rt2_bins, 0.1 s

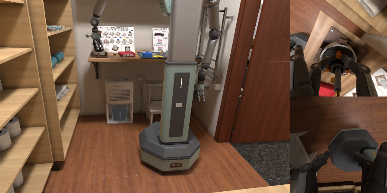R 145 -284 534, -1 7 -100, -100 0 1, 44, tips 0 -31 145, 23 102 129, 0 30 147, -23 102 129. L 454 659 937, -1 -1 -100, 87 50 -1, 6, tips 0 13 144, 23 -94 137, 0 -11 146, -23 -95 135. Base. Camera -1516 474 1220, 92 -14 -37, -14 -99 4

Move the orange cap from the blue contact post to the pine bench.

0 128 128 128 128 128 128 166 128 128 128 128 128 128 128 128 128 128 128 128 128 128 130 128 128 128 255 128 128 128 128 128 128 128 128 128 128 129 128 128 128 128
